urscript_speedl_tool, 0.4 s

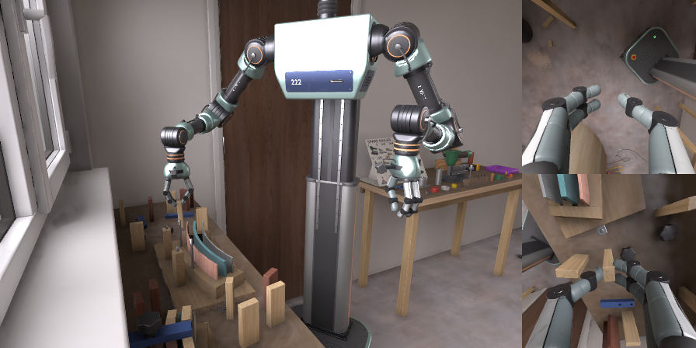R -299 384 1115, 0 100 0, -99 0 -17, 11, tips 0 -15 145, 12 14 147, -12 14 147. L 364 302 806, 0 100 0, -23 -1 97, 23, tips 0 21 145, 12 -19 146, -12 -19 146. Base. Camera 1320, 0 25 97, 100 1 0

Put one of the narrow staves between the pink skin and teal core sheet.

speedl(in_tool([0.180, -0.059, -0.158, -0.05, 0.00, 0.00]), a=5) # right
rq_move(255) # right
set_thumb([0.000, 0.000, 0.000]) # right
set_index([0.000, 0.000, 0.000]) # right
set_middle([0.000, 0.000, 0.000]) # right
speedl(in_tool([0.000, 0.000, 0.000, 0.00, 0.00, 0.00]), a=5) # left
rq_move(206) # left
set_thumb([0.000, 0.000, 0.000]) # left
set_index([0.000, 0.000, 0.000]) # left
set_middle([0.000, 0.000, 0.000]) # left
set_base([0.000, 0.000, 0.000])
